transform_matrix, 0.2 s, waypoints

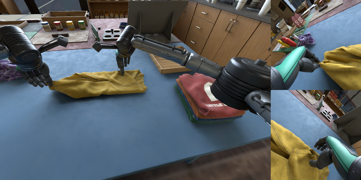R 695 3 36, 2 0 -100, 99 14 2, 50, tips 15 14 125, 21 79 125, 4 79 125, -13 80 121, -28 82 109. L 590 297 62, 2 2 -100, -73 -68 -3, 0, tips 15 -39 125, 23 -51 126, 3 -50 125, -13 -47 122, -28 -49 110. Base. Head -6 30. Camera 206 -10 377, 70 -9 -71, -10 -99 3
right matrix: -0.137 0.990 0.022 0.695 0.991 0.137 -0.001 0.003 -0.004 0.021 -1.000 0.036; gripper: 0.050; thumb: 0.015 0.014 0.125; index: 0.021 0.079 0.125; middle: 0.004 0.079 0.125; ring: -0.013 0.080 0.121; little: -0.028 0.082 0.109
left matrix: 0.681 -0.732 0.023 0.590 -0.732 -0.681 0.019 0.297 0.002 -0.030 -1.000 0.062; gripper: 0.000; thumb: 0.015 -0.039 0.125; index: 0.023 -0.051 0.126; middle: 0.003 -0.050 0.125; ring: -0.013 -0.047 0.122; little: -0.028 -0.049 0.110
base: 0.000 0.000 0.000
head: -0.105 0.521

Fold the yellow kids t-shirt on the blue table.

right matrix: -0.137 0.990 0.029 0.696 0.991 0.137 0.000 0.004 -0.004 0.029 -1.000 0.028; thumb: 0.015 0.015 0.125
left matrix: 0.681 -0.732 0.023 0.589 -0.733 -0.680 0.019 0.297 0.002 -0.030 -1.000 0.062; thumb: 0.017 -0.060 0.118; index: 0.020 -0.039 0.121; middle: 0.004 -0.044 0.122; little: -0.027 -0.049 0.110
